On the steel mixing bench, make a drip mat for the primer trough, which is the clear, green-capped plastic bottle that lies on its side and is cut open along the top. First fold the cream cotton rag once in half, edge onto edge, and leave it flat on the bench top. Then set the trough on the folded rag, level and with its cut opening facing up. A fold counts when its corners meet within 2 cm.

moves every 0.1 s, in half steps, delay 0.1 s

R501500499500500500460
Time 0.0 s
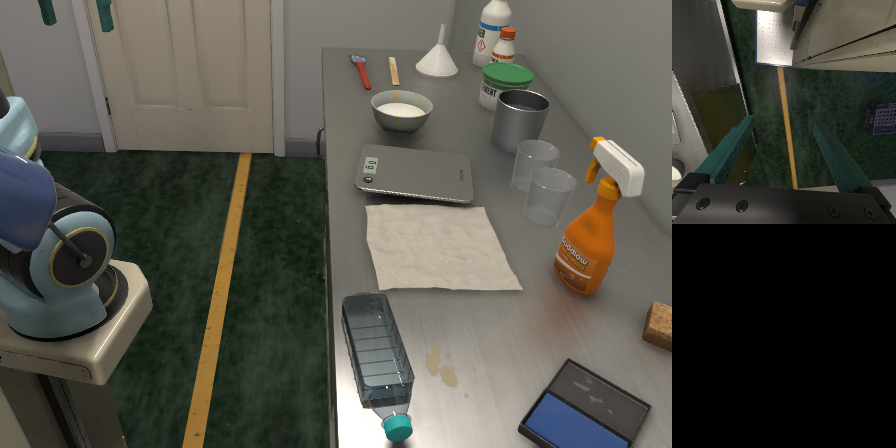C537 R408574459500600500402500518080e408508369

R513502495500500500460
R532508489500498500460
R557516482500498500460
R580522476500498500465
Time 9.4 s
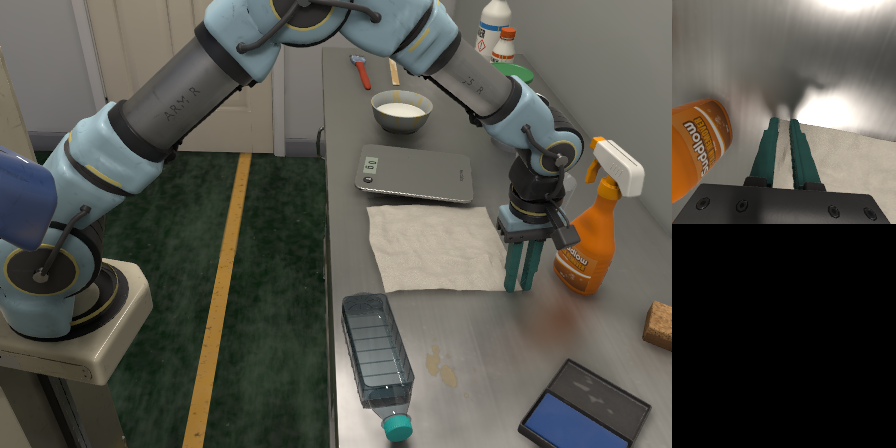C537 R576647406512599501402512487014e492539397

R499502499505500474496
R499504499502500474509
R499504499502500474497
hold
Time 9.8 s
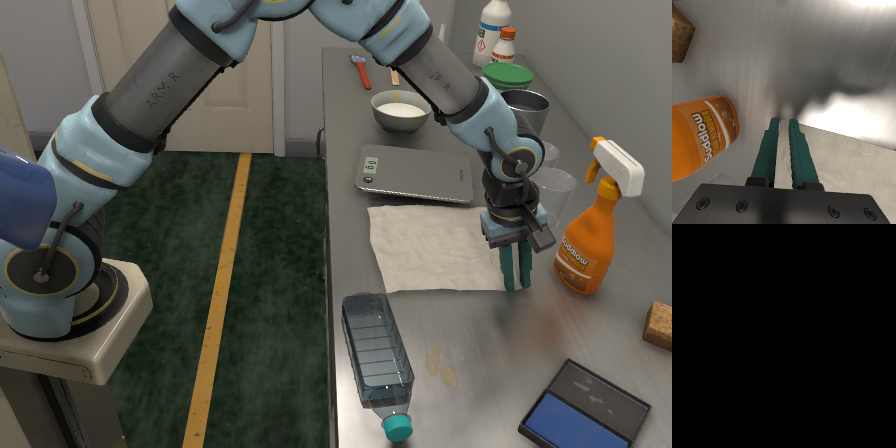C537 R576647406531595504406531487012e486532395

R499506499
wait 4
R500498500
hold
hold
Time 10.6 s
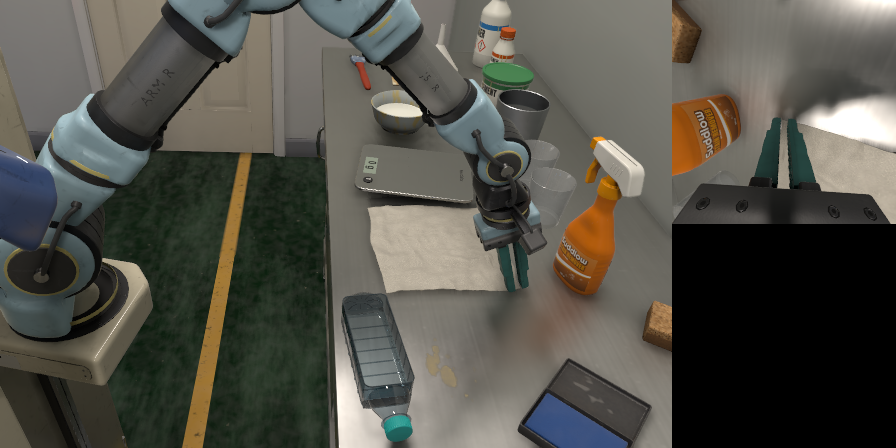C537 R576646406534594505407535487008e484530395

hold
R499500499501500499497
hold
hold
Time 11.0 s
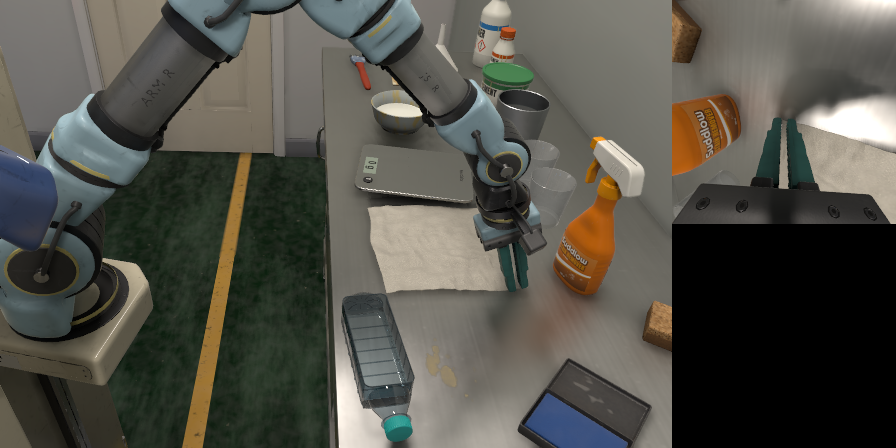C537 R576646406535594505407535488005e484530395

hold
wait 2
R500498494500504497500
R500496489501508496500
R499494480501512496497
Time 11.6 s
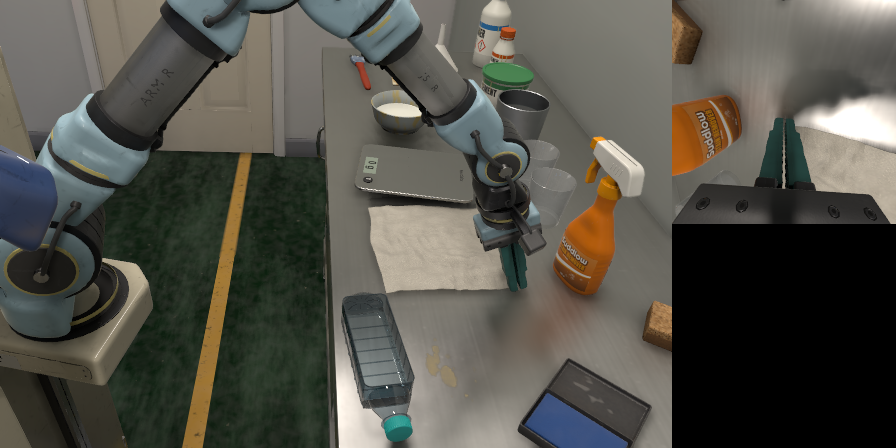C537 R576646406536593505407536489002e483530395

R499496475498516496500
R499498477497514497500
R498498482499510499505
R498498487
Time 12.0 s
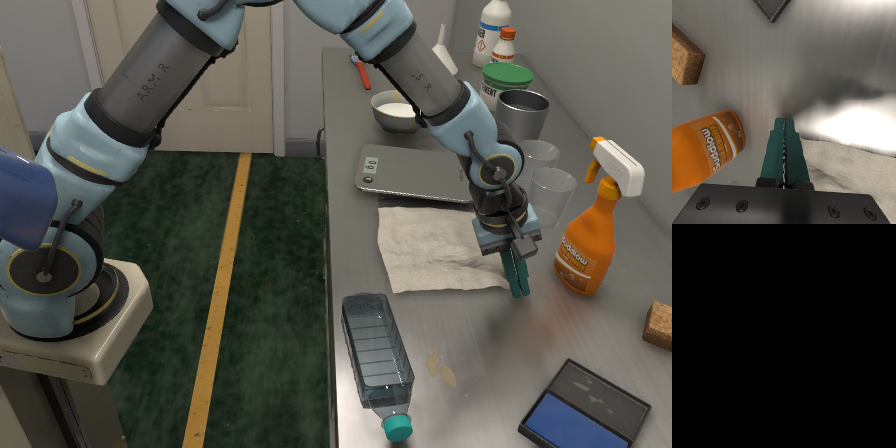C537 R576646401539592501408539498001e482529396

R498498496500502500500
hold
hold
hold
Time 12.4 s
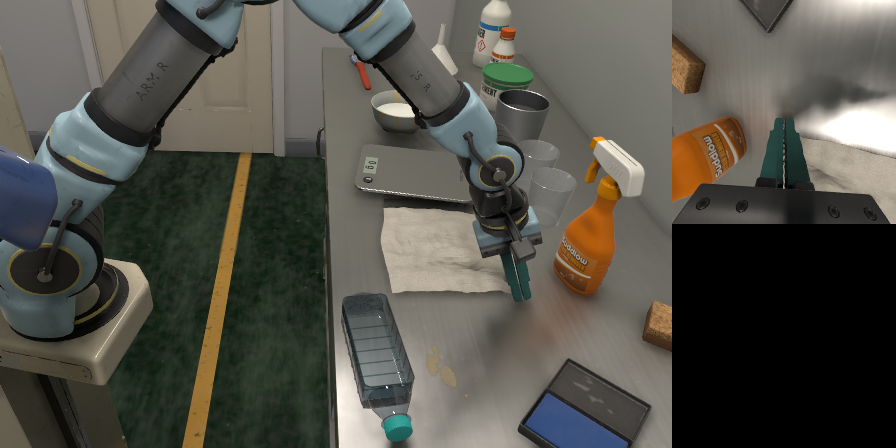C537 R576646400539592500408539500001e482529396

hold
R499488504500502497500
R497474509500504494500
R493458516501504493500
R488448524500504492500
R480448530500504489500
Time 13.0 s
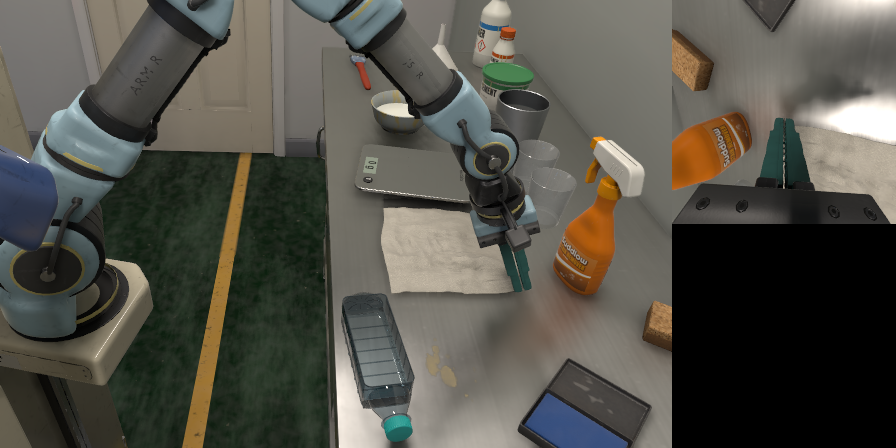C537 R575641402542591499409542502001e478527398

R473454538500502486500
R470462535500500486500
R473474529500500489500
R485486516
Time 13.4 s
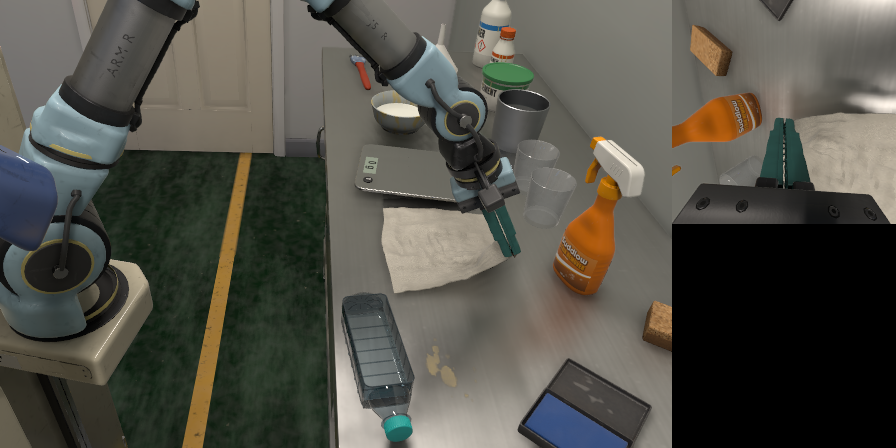C537 R570631409550586498414550504001e466521403

hold
hold
hold
R484494515500500497500
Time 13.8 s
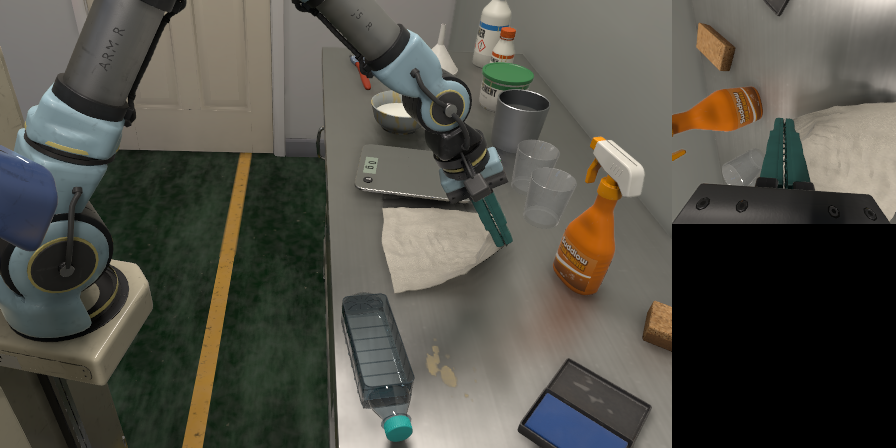C537 R568629411552585498415553504001e463520405

R464490530500500492500
R445488533498500487500
R432490529498500487500
R423498513500498492500
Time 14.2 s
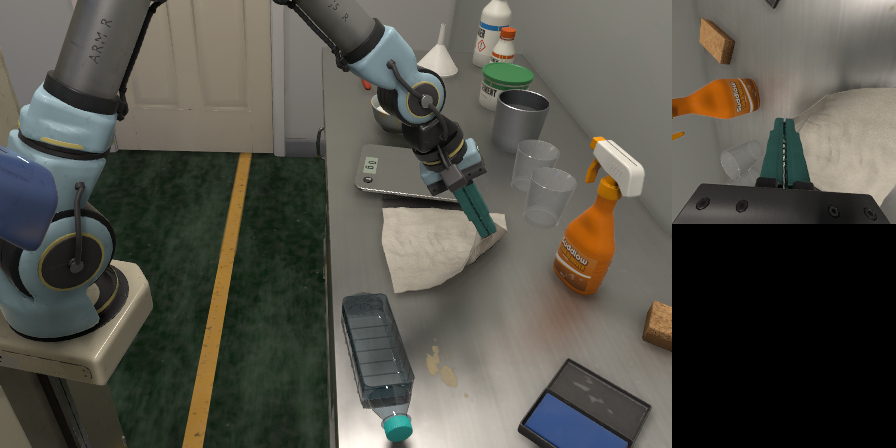C537 R561628416557582498418557503001e455518410

R416506493500496497500
R418512470500492500500
R426518453500488500500
R439522443500486503500
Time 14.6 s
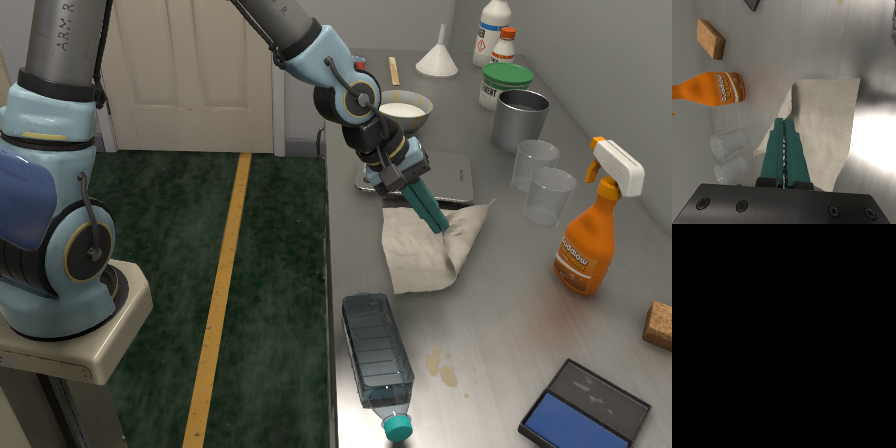C537 R543629415561580500420561500001e442514410

R451526441499486507500
R460530449498488511500
R466530463499490513500
R474526475499492513500
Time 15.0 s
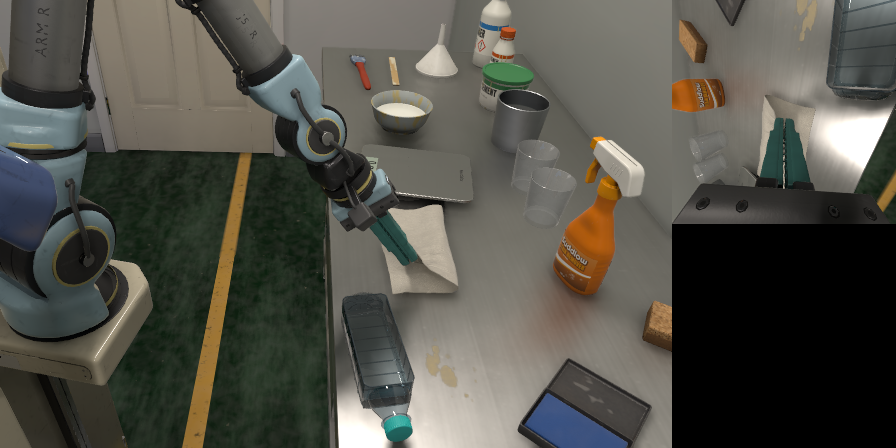C537 R532634403557582505418557492001e441510396

R487512488
hold
hold
hold
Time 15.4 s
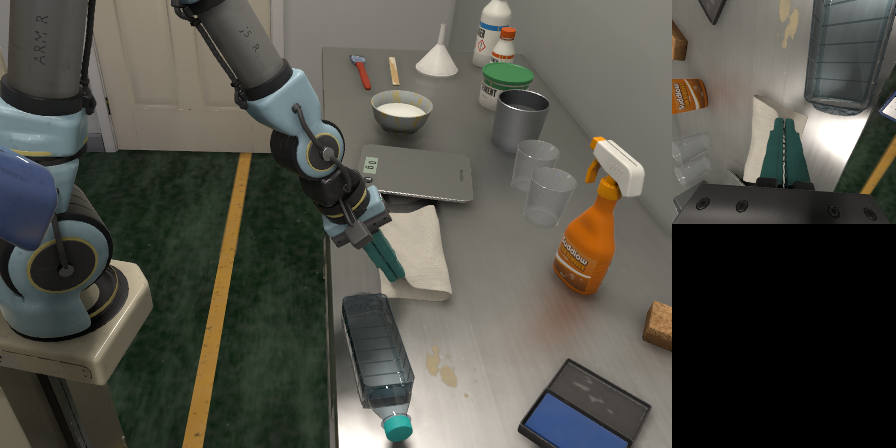C537 R528638400552585507415552489001e444510390

hold
R497510497499506510500
R493522496499514518500
R491528497499514516500
R491526497499512507500
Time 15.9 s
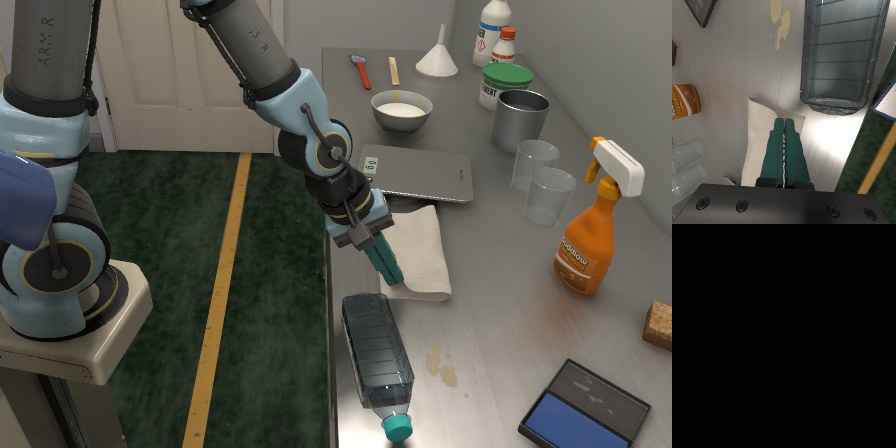C537 R528640400546589504412546493001e447511389

R494520497499508501500
R494514497500506500500
hold
hold
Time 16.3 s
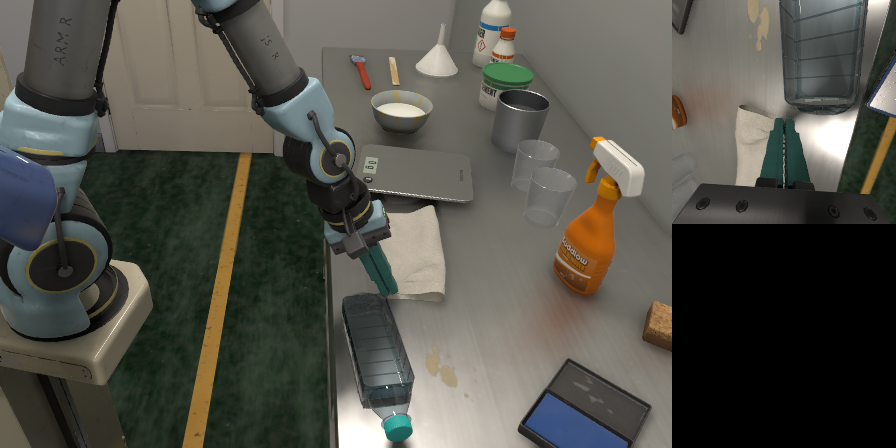C537 R526645399543590500410543499001e450512395

hold
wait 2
R500502500
hold
hold
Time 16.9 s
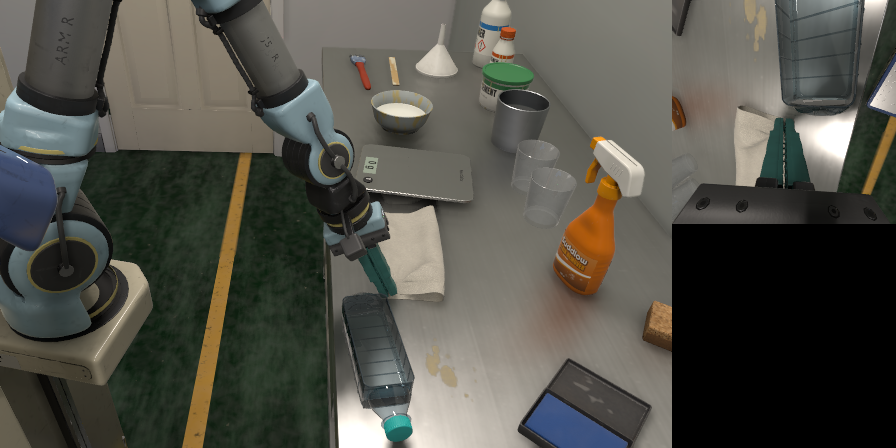C537 R526646399543590500410543499001e450512395

R499500501
hold
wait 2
R496500496
R491498495
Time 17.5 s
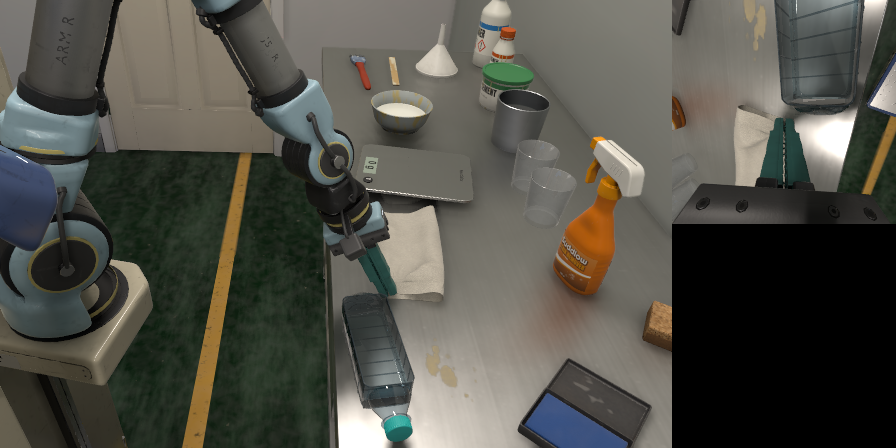C537 R526646399544590500410544499001e450512395

R491498495
R493498496
R494498497
hold
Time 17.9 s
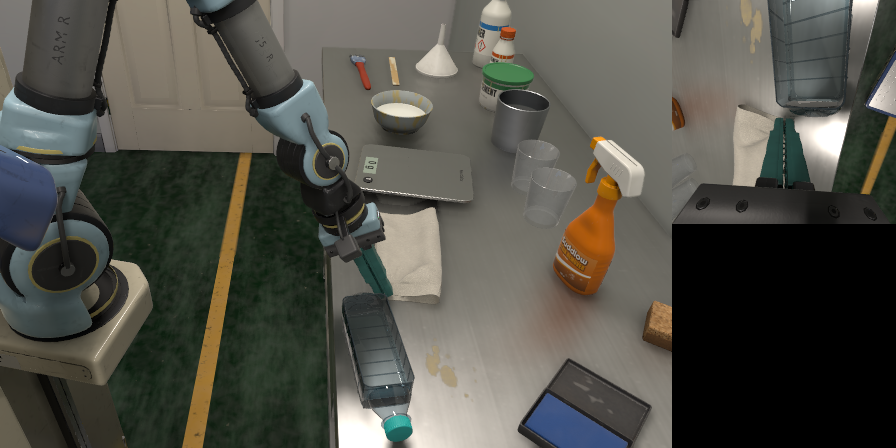C537 R524645398543590500410543499001e449512395

hold
hold
R503498500500500500511
R506496500
R506496500
